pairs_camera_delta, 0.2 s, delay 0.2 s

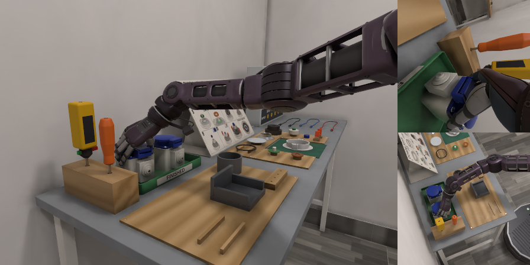R -172 64 687, -33 69 64, -73 25 -64, 78, tips 11 -8 104, 17 83 106, 4 81 106, -10 79 103, -24 77 91. Base. Camera 283, 0 -97 -23

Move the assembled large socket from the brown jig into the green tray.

position x=+0 y=+0 z=+0 rotation rx=-0.1 ry=+0.0 rz=+0.0 grip=+3 thumb thumb_x=+1 thumb_y=-7 thumb_z=-4 index index_x=+0 index_y=+5 index_z=-2 middle middle_x=+0 middle_y=+6 middle_z=+0 ring ring_x=+0 ring_y=+4 ring_z=+0 little little_x=-1 little_y=+5 little_z=-2 | base forward=+0 left=+0 turn_left=+0.0
